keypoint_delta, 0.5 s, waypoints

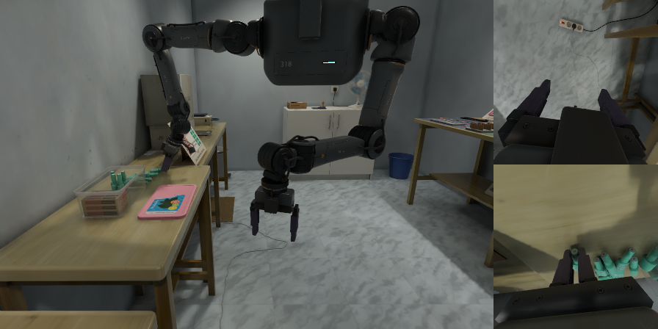R -379 381 1215, -41 91 0, 0 0 -100, 14. L 68 394 665, 0 100 0, -95 0 31, 94. Base. Camera 408, 0 29 96, 100 1 0

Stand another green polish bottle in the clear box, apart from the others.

R507417497484492497487494506 L500500500 B500500500
